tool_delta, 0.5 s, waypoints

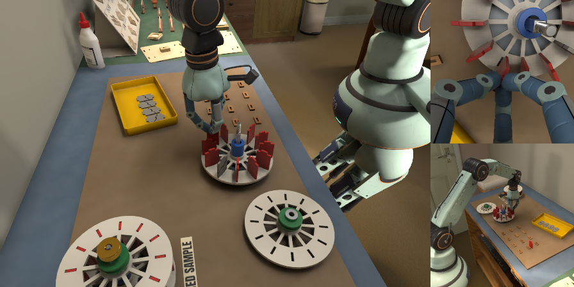R -10 386 496, 9 100 0, -55 5 -84, 0, tips 0 -10 146, 6 4 146, -5 4 146. Base. Camera 487, 0 66 75, 100 0 0

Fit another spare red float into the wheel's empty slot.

R500499510501500502501t500514493i486490490m515490489 B500500500
